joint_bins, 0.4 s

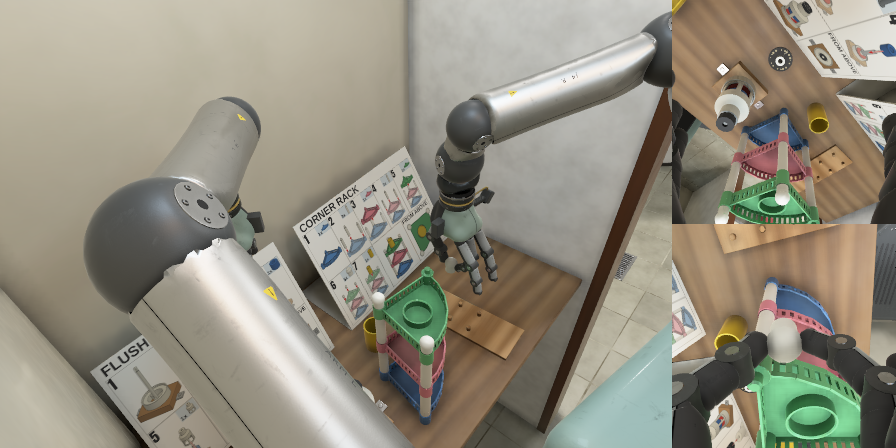R joints 119 31 -118 108 -71 20 -23, 513 -160 272, 0 0 -100, -99 -12 0, 17, tips 0 -18 144, 23 78 145, 0 17 146, -23 78 145. L joints 131 15 -139 74 -67 47 -71, 633 204 376, -1 0 -100, 85 -52 -1, 126, tips 0 76 145, 23 -74 147, 0 -74 147, -23 -74 147. Torso joints 797. Base. Camera 80 309 916, 68 -36 -64, -55 -83 -12

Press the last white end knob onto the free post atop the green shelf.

141 102 123 105 133 151 129 5 128 128 128 128 128 128 128 128 128 128 128 128 128 128 128 128 128 128 128 255 128 128 128 128 128 128 128 128 128 128 128 128 129 128 128 128
